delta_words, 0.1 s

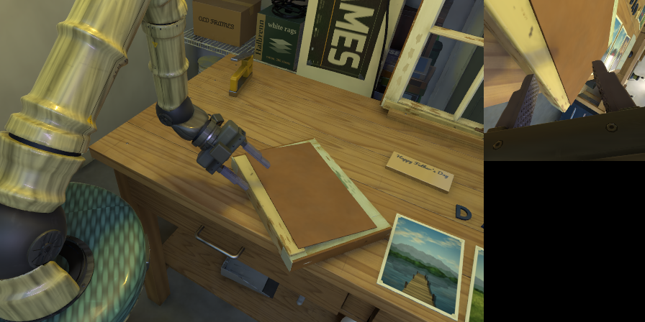R 55 548 566, 78 58 -23, 63 -73 27, 61. Camera 632, 3 67 74, 100 -5 0

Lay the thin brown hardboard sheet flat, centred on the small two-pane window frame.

R left 29 up 37 near 15 tipnear 1 tipleft 3 open 19
